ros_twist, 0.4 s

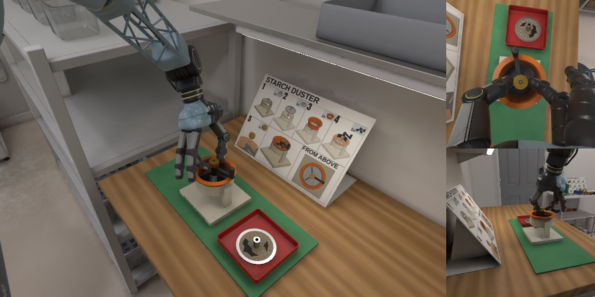R 700 6 163, -2 -47 -88, -100 -4 4, 27, tips 0 -26 176, 30 95 177, 0 24 178, -30 100 175. Camera 337 -498 686, 49 62 -61, 78 -62 0

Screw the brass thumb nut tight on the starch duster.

twist: {linear: {x: 0.000, y: 0.000, z: 0.000}, angular: {x: 0.00, y: 0.00, z: 0.00}}
gripper: {position: 0.048}
thumb: {thumb_x: 0.000, thumb_y: -0.033, thumb_z: 0.000}
index: {index_x: 0.000, index_y: 0.057, index_z: -0.036}
middle: {middle_x: 0.000, middle_y: 0.025, middle_z: 0.001}
ring: {ring_x: 0.000, ring_y: 0.049, ring_z: -0.033}
